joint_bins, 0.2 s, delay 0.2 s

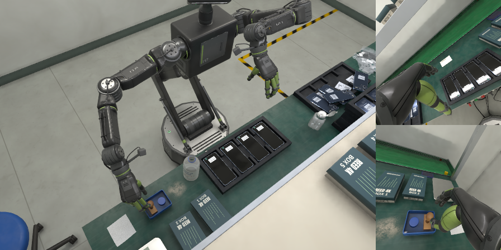R joints 59 87 -64 66 114 -40 -5, 490 -635 124, 25 27 -93, 92 -38 13, 40, tips 15 21 124, 24 76 125, 6 76 125, -10 40 66, -21 39 59. L joints 122 15 -87 103 86 -93 88, 426 -25 331, 0 0 -100, -100 0 0, 96, tips 15 12 123, 21 -106 124, 4 -106 125, -13 -107 122, -28 -104 102. Torso joints 321. Camera 856 -711 1129, -46 34 -82, 58 81 2

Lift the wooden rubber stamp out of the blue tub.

122 125 125 128 131 137 128 113 128 128 128 128 128 128 128 128 128 128 128 128 128 128 128 128 128 128 128 128 128 128 255 128 128 128 128 128 128 128 128 128 128 128 128 128 128 128 128
